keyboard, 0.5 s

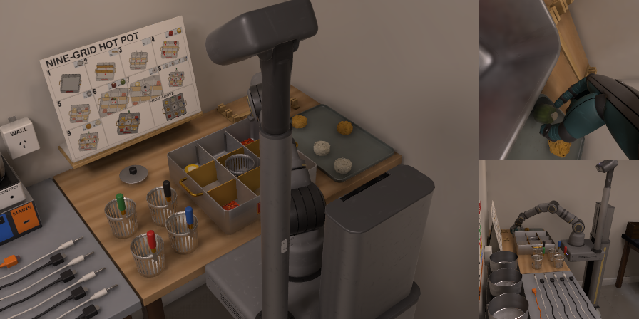R 85 1074 1532, 46 89 0, -28 15 95, 20, tips 13 17 105, 13 62 106, 5 36 62. Base. Camera 1109, -2 62 78, 100 3 0

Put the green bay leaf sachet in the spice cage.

> d1 f1 x20 thumb 0 6 -1 index 0 -7 -1
